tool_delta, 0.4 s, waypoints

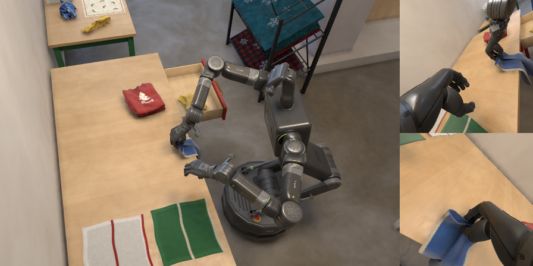R -17 1561 1144, 13 99 4, -94 13 -32, 0, tips 17 43 122, 23 57 125, 4 54 124, -13 51 122, -28 52 110. L 62 1440 896, -24 96 14, 82 28 -50, 40, tips 14 -19 124, 21 -74 125, 4 -74 125, -12 -75 122, -28 -76 110. Base. Camera 2383, 5 78 62, 100 -6 0

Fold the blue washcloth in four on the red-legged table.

R500523496500499497500t502522490i497485494m500495497r500500500l500500500 L500500500t500500500i500500500m500500500r500500500l500500500 B500500500
